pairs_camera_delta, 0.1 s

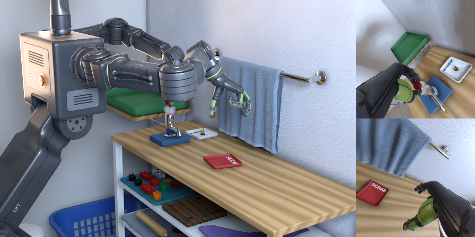R 160 -18 1715, -1 96 29, 97 -6 25, 92, tips 15 -7 124, 24 101 125, 6 101 125, -10 40 66, -21 39 60. L -29 -65 2101, 1 96 28, 27 27 -93, 16, tips 15 -32 124, 24 -62 125, 6 -63 125, -10 -43 56, -22 -41 51. Base. Camera 681, 0 -96 -28

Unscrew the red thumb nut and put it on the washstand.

R: position x=+0 y=-1 z=+0 thumb thumb_x=+0 thumb_y=+0 thumb_z=+0 index index_x=+0 index_y=+0 index_z=+0 middle middle_x=+0 middle_y=+0 middle_z=+0 ring ring_x=+0 ring_y=+0 ring_z=+0 little little_x=+1 little_y=+0 little_z=+0 | L: position x=-1 y=-7 z=-2 rotation rx=-0.2 ry=-0.4 rz=+0.5 grip=-15 thumb thumb_x=+2 thumb_y=-14 thumb_z=-4 index index_x=-1 index_y=+7 index_z=-2 middle middle_x=+0 middle_y=+7 middle_z=-3 ring ring_x=+0 ring_y=+0 ring_z=+0 little little_x=+1 little_y=+1 little_z=+1 | base forward=+0 left=+0 turn_left=+0.0
